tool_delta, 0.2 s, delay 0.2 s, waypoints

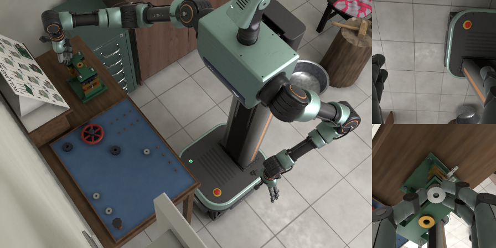R -492 1466 1077, 1 100 0, 11 0 99, 17, tips 0 -17 145, 12 17 146, -12 18 147. L 381 1732 592, 0 100 0, -62 0 79, 126, tips 0 75 145, 12 -74 147, -12 -74 147. Base. Camera 2446, 2 89 46, 100 -2 0

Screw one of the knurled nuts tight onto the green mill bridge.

R500500500500501498509t500495500i500505500m500505500 L500499500500500500500 B500500500
